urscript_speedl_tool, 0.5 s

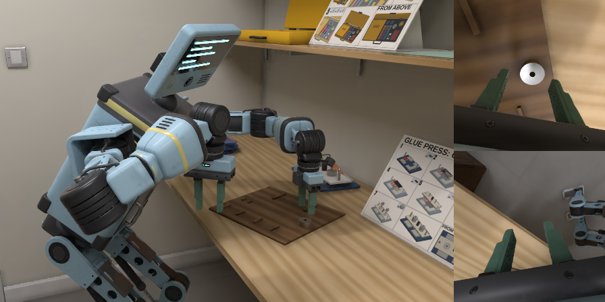R -39 412 948, -1 100 0, -96 -1 28, 40. L 249 544 1245, 1 100 0, 27 0 -96, 57. Base. Camera 613, 0 28 96, 100 0 0

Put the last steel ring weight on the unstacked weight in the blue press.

speedl(in_tool([0.000, 0.000, 0.000, 0.00, 0.00, 0.00]), a=5) # right
rq_move(162) # right
speedl(in_tool([-0.002, 0.002, 0.001, 0.00, 0.00, 0.00]), a=5) # left
rq_move(124) # left
set_base([0.000, 0.000, 0.000])
